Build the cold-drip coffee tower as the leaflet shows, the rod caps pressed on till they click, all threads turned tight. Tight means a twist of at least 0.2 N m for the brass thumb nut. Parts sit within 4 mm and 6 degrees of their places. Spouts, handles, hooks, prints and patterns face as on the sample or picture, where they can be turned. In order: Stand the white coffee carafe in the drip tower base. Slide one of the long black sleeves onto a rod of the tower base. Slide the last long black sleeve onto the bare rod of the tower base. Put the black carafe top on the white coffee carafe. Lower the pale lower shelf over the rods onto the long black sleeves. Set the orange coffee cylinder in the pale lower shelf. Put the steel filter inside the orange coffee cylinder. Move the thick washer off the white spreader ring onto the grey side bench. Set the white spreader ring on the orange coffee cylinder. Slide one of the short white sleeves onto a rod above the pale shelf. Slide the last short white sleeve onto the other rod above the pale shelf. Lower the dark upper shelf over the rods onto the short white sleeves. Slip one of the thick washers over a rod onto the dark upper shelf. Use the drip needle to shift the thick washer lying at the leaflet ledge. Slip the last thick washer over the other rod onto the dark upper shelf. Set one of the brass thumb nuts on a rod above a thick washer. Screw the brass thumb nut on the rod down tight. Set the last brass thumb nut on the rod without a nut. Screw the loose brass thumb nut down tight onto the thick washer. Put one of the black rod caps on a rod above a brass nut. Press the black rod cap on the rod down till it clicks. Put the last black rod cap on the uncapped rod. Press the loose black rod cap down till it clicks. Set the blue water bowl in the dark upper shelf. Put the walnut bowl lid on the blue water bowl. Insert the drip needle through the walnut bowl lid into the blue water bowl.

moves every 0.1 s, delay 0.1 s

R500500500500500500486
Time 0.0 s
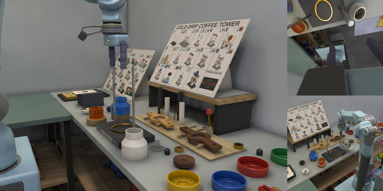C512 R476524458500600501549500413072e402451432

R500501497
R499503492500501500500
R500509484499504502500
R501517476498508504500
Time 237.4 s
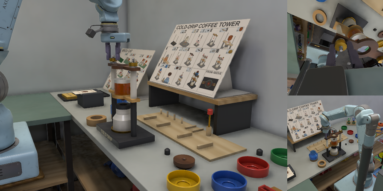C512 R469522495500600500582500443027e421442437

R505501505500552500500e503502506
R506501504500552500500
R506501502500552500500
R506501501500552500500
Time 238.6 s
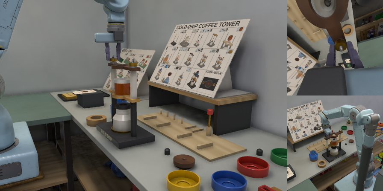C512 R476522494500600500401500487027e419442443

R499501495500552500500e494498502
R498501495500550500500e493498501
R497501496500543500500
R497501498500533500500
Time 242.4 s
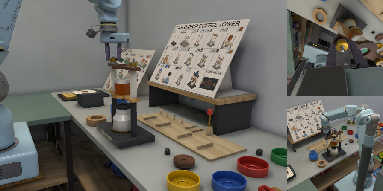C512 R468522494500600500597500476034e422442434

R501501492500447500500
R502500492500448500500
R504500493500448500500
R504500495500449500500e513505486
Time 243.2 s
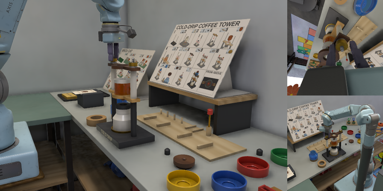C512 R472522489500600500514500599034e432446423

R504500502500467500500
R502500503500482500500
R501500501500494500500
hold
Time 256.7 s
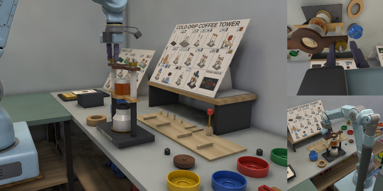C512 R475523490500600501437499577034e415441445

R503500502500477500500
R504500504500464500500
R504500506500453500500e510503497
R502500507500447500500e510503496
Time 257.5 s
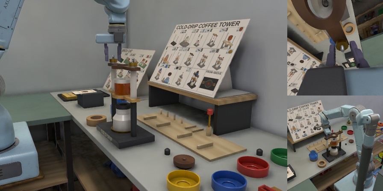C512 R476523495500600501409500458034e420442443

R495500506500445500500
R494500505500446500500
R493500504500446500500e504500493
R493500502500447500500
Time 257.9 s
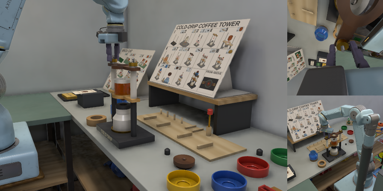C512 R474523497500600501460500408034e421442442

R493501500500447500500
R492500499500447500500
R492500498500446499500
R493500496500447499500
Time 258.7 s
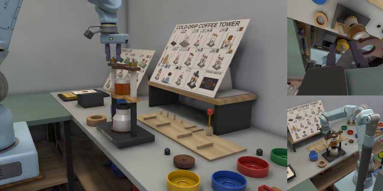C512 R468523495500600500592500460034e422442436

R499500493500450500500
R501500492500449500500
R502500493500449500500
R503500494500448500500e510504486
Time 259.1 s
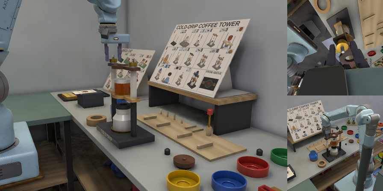C512 R468523492500600500594500534034e423442432

R505500494500447500500
R507500494501448500500
R506500498501455500500
R505500500500464500500
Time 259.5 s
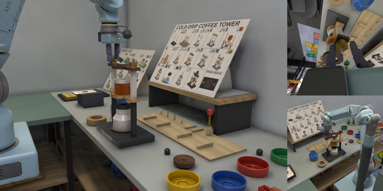C512 R470523489500600501543499590034e428444426

R504500502500477500500
hold
hold
R500500501500500500485
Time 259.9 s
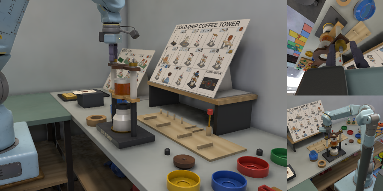C512 R472523490500600501516499599034e432446424

hold
hold
hold
hold
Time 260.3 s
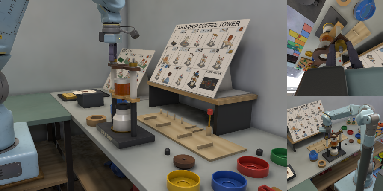C512 R472523490500600500516500599026e432446424

hold
hold
R499501501500508500490
R498501501500519500500
R497501502500532500500
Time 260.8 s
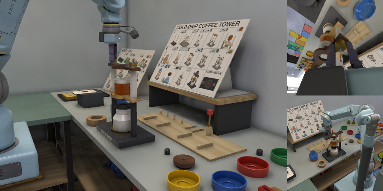C512 R472523490500600500520500598026e431446424

R496501503499544500500
R495501504499550500500e489495511
R496501505500552500500
R497501506500554500500
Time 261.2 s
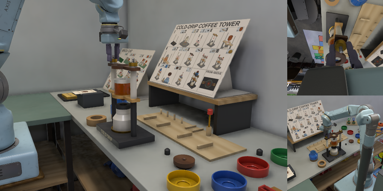C512 R470523491500600500579500562026e425443429

R498501506500553500500
R499501506500552500500
R500501507500553500500
R501501506500553500500
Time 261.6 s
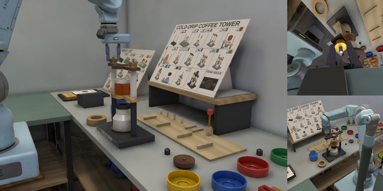C512 R469523493500600500599500487026e422442435

R502501506500553500500
R503501505500552501500
R504501505500553501500e503501506
R505501504500553500500e503501506
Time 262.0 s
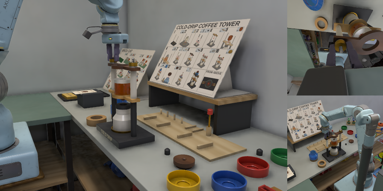C512 R470523495500600500568500427026e421442438

R505501503500553500500e501501506
R506501502500553500500
R506501500500553500500
R506501499500554500500
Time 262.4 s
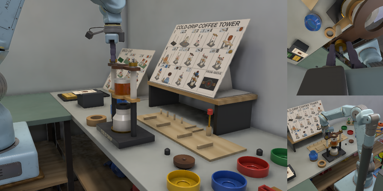C512 R472523496500600500495500400026e421442440

R505502498500554500500
R504503497500553500500
R504504497500553500500
R503505496500554500500
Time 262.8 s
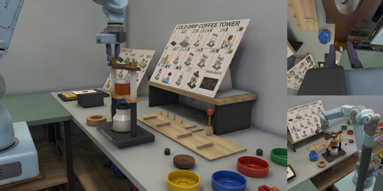C512 R475523495500600500426500433026e420442443

R502506496501547500500
R501507497501537500500
R500506497500526500490
R499505498500512500490
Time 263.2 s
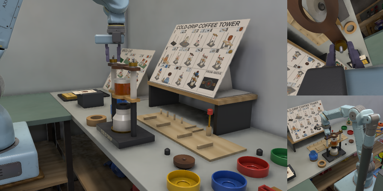C512 R476523494500600501400500494028e418442444

R499505499
hold
hold
hold
R499505499499506500500
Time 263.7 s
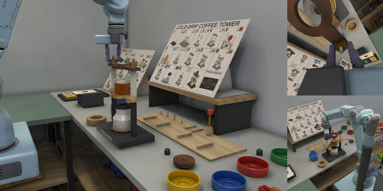C512 R476523493500600501400500504028e418442444

R499505498499510501500
R499505499500508501500
hold
hold
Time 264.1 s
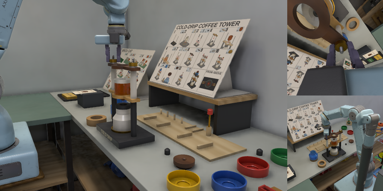C512 R476524493500600501401500513028e418442445

R499504499499506500500
R499504498499510500500e502500498
R499504499500508500500
R499504499
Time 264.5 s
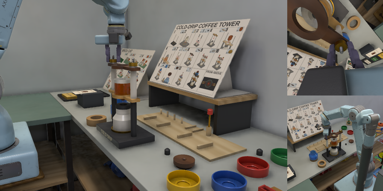C512 R476524493500600500402500521028e418442444

hold
hold
R499504498500509500500
R498504497500517500500
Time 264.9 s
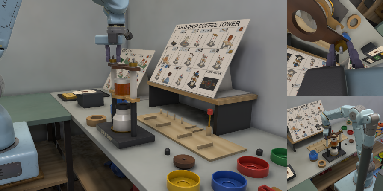C512 R476524493500600501403500524027e418441444

R498504498499513500500
hold
hold
R499503499500509500500
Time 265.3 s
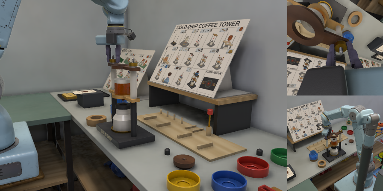C512 R475524492500600500409500541026e417441444

R499503498500516500500
R499503499500513500500
hold
hold
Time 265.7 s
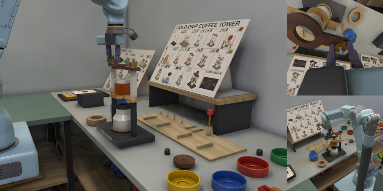C512 R475524492501600501415500553027e417441445

R499499499500502501510
R499495499500502501505
R499495499500501500500
R500497500
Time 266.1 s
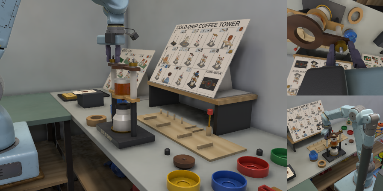C512 R475523491500600501416499555032e416441444

hold
R501499500
R501494500
R501488499
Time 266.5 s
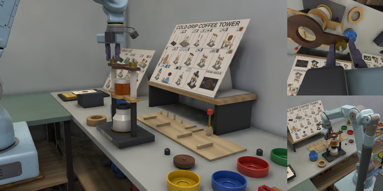C512 R475522491500600501416500555032e416441444

R502480498
R505477497
R515481492
R527490485
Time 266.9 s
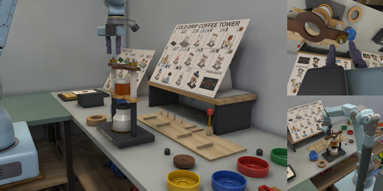C512 R477514490500600501416500555032e415440443

R537500478500498500500
R542507474500496500500
R543513472500491500500
R543517471500487500500
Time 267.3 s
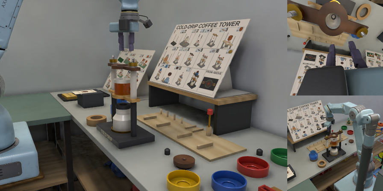C512 R493514481500600501414499551032e426444443

R540520471500485500500
R537522471500484500500e531515489
R535526470499483500500e531516487
R532529470500484499500
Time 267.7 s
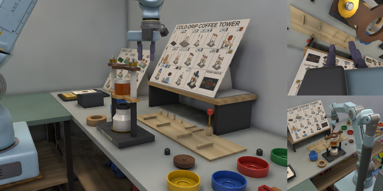C512 R509522469499600501405499532032e436449440

R528532472500484499500
R525536471500484500500
R520539472500484500500
R514542473500484499500
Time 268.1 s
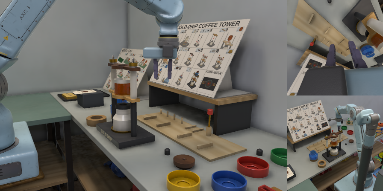C512 R523538455500600500400500505032e451458433

R508544475500484500500
R503547477500483500500
R499549479500483500500e517517482
R495548482500484500500e516517482
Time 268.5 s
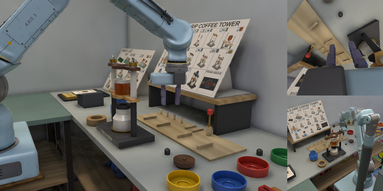C512 R526555445500600500401500483032e457464429

R493545484500486500500
R492539489500488499500
R493528493500491499500
R495518495500494500500
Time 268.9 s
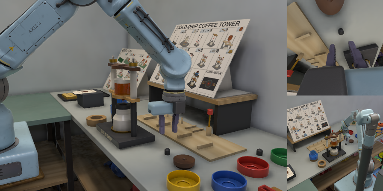C512 R523576438500600500408501461032e465472422

R497508497
R499502499
hold
hold
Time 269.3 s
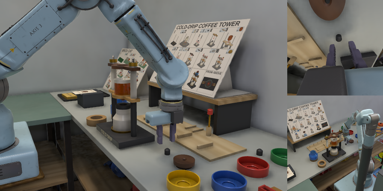C512 R522579437500600500410500457032e465472421

R500506500500499500492
R501513500
R501519501
R500519501
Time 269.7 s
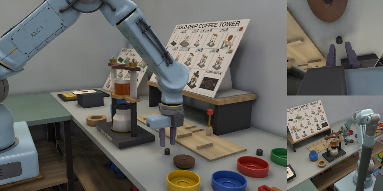C512 R522584437500600500410500457024e467475422

R498515499
R497510498
hold
R499501500
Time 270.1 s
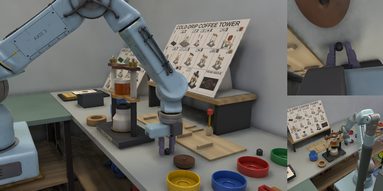C512 R521589437500600500410500457024e469478422

hold
hold
R500500500499500500486
hold
R500500500500500500500
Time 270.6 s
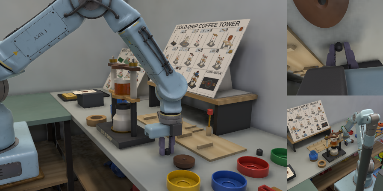C512 R521589437500600500410500457017e469477422

hold
hold
R500495500
R500488500
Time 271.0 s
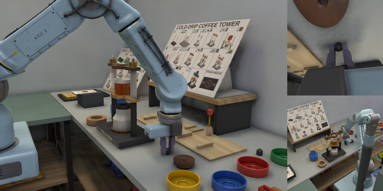C512 R521588437500600500410500457016e469477422

R500475500
R501462501e484480496
R501452503e480477497
R500447506e477476500
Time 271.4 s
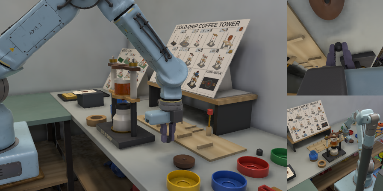C512 R522576437500600500410500457016e465472422

R499447511e478477504
R499447513
R497449518
R494450523
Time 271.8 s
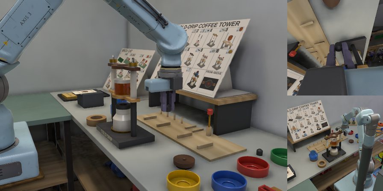C512 R521553442500600500410500457016e455461423

R490454527
R486457530
R481461534
R477465536
